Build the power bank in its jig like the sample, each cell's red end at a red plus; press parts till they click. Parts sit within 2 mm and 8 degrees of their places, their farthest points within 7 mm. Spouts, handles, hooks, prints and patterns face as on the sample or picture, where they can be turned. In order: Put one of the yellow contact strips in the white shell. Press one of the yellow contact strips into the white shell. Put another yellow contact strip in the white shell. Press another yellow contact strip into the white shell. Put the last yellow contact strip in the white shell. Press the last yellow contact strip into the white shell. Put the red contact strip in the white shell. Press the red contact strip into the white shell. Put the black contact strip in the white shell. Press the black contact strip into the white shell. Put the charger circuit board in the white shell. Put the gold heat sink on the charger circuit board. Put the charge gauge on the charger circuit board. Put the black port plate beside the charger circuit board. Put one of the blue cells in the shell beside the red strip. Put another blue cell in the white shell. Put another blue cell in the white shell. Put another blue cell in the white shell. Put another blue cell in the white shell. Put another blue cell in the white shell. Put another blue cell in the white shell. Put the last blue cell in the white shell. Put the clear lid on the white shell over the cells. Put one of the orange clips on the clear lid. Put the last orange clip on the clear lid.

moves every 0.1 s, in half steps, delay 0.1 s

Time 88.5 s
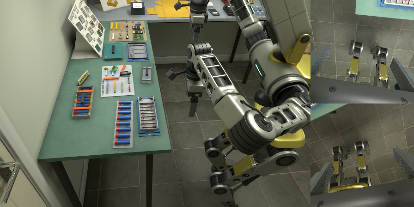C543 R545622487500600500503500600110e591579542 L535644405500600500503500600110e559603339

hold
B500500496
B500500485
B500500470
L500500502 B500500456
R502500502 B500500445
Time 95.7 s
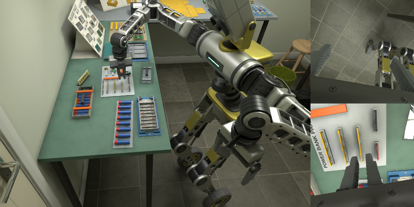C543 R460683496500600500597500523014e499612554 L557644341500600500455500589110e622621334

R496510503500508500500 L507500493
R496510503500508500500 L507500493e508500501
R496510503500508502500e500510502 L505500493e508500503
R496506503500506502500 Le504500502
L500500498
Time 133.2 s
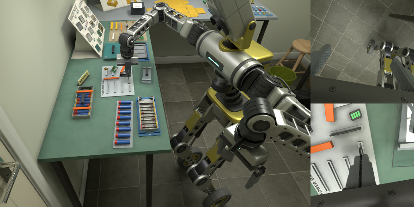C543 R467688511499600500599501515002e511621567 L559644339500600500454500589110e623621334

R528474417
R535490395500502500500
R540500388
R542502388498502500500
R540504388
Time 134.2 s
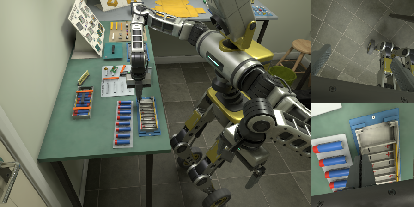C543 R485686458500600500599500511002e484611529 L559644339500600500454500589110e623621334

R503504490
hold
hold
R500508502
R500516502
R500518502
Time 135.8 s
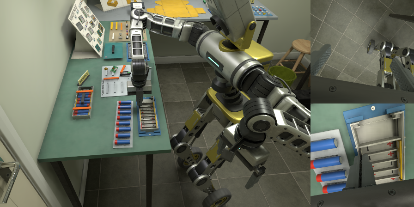C543 R485693457500600500599500511002e483615525 L559644339500600500454500589110e623621334

R500502500500500500512
hold
hold
hold
R498496500
R494488499
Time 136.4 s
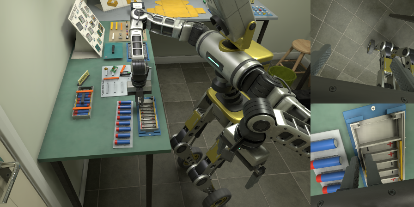C543 R485693457500600500599500511014e483615525 L559644339500600500454500589110e623621334

R490488499
R490496499
R494506499
R498512500
R500516500
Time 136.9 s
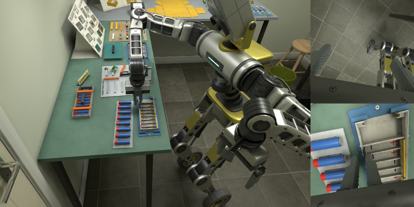C543 R483692456500600500599500511014e483614525 L559644339500600500454500589110e623621334

R500520500
R500524500
R500526500
R500528500
hold
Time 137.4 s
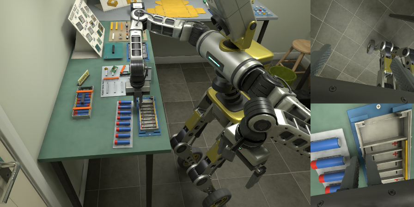C543 R483694456500600500599500511014e482616524 L559644339500600500454500589110e623621334

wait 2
R500510502
R500492502500502500500
R495470511500508502500
R487452525500516504524
R471466561499540506500e523480561
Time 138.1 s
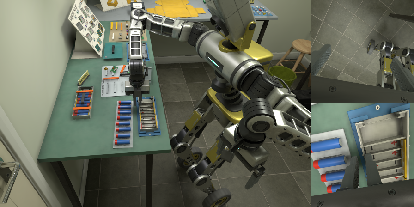C543 R483691457500600500600500509014e483614526 L559644339500600500454500589110e623621334

R455488593497562508500
R447500608495572509500
R447502610495572511500
R447500610493572511500
R447500608491572509500
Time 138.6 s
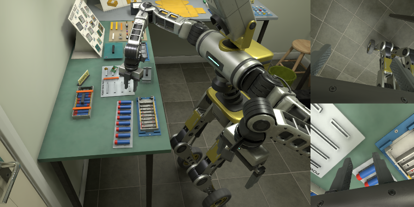C543 R470687484490600499586508449038e498616555 L559644339500600500454500589110e623621334

R445500608491572509500
R445500608489572509500
R445500610487572509500
R445500610487572510500
R447502608485570508500
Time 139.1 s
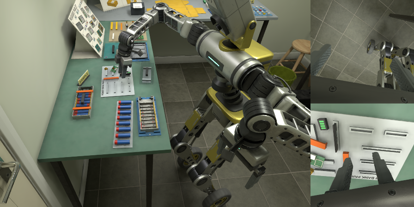C543 R456687512482598497539504408038e512622568 L559644339500600500454500589110e623621334

R449502603485566508500
R458504586487554507500
R469504561491538505500
R484502532496518503500
hold
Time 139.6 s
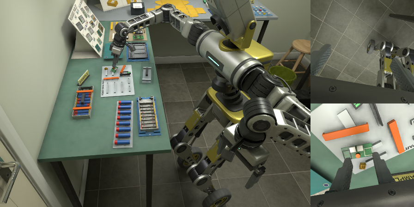C543 R444688537474596497485493401038e521625573 L559644339500600500454500589110e623621334

hold
hold
R500500498500500500500
R500504500
R504518498500500502500
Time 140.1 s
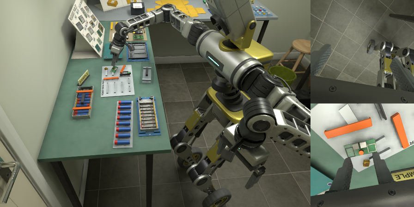C543 R444688538473596497483492402038e522625573 L559644339500600500454500589110e623621334

R508532499
R506532501500498502500
R500528500
R498524498500500502500
R496520498
